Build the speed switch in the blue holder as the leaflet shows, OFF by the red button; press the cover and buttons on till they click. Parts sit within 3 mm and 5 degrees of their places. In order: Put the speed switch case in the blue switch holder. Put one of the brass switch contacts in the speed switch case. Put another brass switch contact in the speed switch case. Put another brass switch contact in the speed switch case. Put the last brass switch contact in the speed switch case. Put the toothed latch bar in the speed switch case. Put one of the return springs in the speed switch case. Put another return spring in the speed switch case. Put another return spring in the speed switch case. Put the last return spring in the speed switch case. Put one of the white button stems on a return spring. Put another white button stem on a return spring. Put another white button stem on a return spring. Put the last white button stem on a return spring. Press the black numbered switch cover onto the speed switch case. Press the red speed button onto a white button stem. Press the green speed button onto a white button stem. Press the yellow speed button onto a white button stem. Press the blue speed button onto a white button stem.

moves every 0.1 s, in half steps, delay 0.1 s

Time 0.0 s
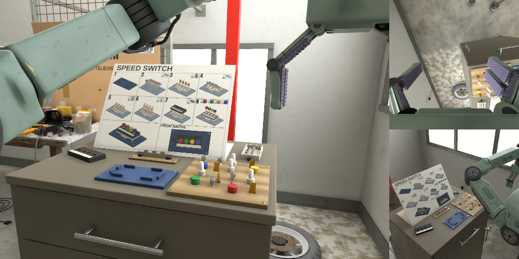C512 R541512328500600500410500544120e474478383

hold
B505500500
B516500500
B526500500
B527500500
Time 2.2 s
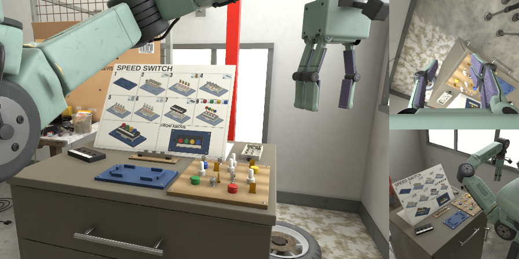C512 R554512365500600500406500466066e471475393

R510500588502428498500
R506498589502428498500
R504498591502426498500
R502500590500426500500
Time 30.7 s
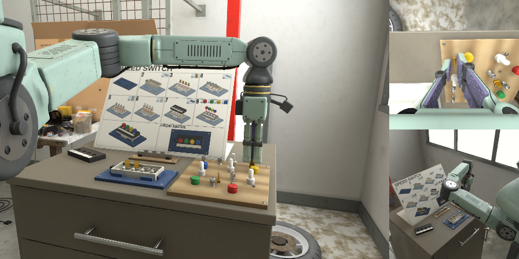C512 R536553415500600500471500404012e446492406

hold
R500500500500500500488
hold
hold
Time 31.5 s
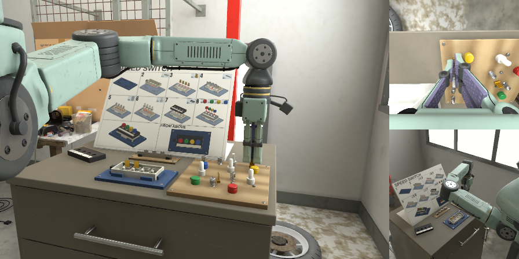C512 R536553415500600500471500404001e446493406

R492478498
R474460497504500501500
R451446492506500501500
R423446488507500504500
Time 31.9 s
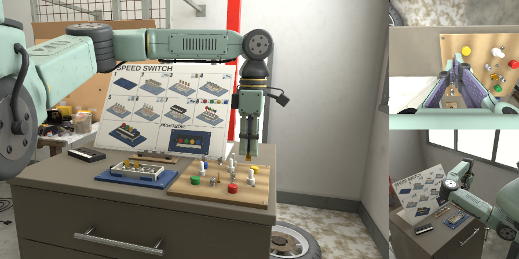C512 R532547414500600502471502404001e443490406

R401456486509498504500
R385474482511498504500
R379490481511500506500e391510484
R377498481511500506500e392522480
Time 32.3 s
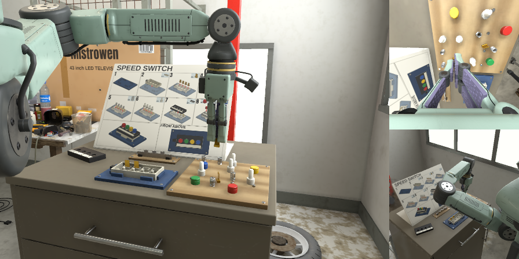C512 R510539411498599511472510405001e424482401

R379504483511498506500e393510465
R381512481513498507500e393506455
R388524481511500506500
R411538486507500504500
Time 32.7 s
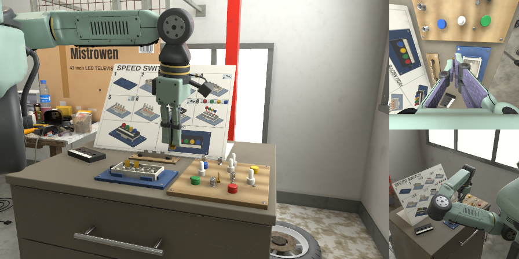C512 R484540407495598521472519406001e400485394

R433546490505498503500
R460538494
R484524497502500502500
R496512499
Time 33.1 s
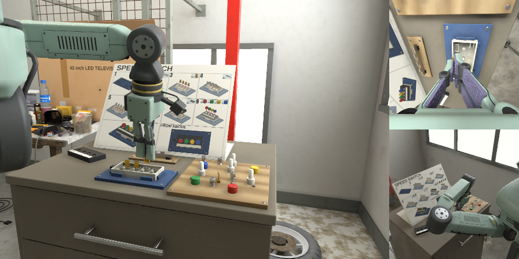C512 R472548405493597524472521406001e386489387

hold
hold
hold
R500504500
R500508500
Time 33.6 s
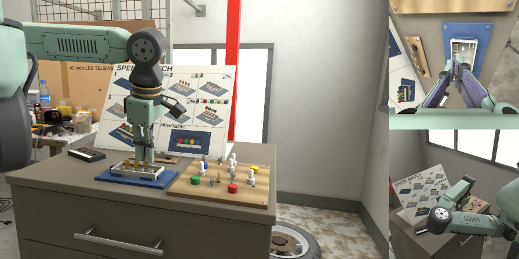C512 R471550405493597525472522407001e386489387

R500508500
R502506498
R503506496
R503506496
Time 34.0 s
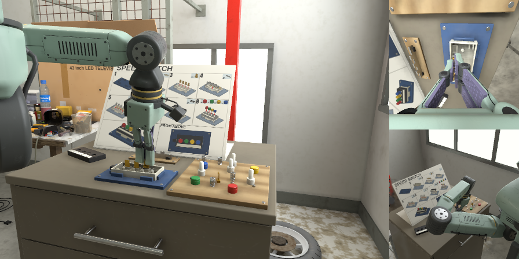C512 R472551405493597525472522407001e386490387

R500506498493500496500
R500500500500500500500
hold
hold
